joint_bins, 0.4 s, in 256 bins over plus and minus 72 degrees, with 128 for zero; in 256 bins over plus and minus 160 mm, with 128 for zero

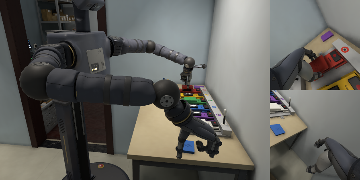R joints 90 47 -96 74 98 -48 -11, 671 -261 982, 0 -1 -100, 82 57 0, 79, tips 15 0 125, 24 93 126, 6 94 126, -10 40 66, -21 39 60. L joints 70 74 -87 82 54 -92 121, 452 620 890, 0 0 -100, 33 -94 0, 47, tips 15 -15 124, 25 -77 125, 6 -77 125, -10 -43 56, -22 -42 51. Torso joints 707. Base. Camera 730 -745 1346, -44 83 -34, 89 46 -1

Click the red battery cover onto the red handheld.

128 128 128 128 128 128 128 211 128 128 128 128 128 128 128 128 128 128 128 128 128 128 128 128 128 128 128 128 128 128 87 129 127 128 128 128 128 128 128 128 128 128 128 128 128 128 128 128 128 128
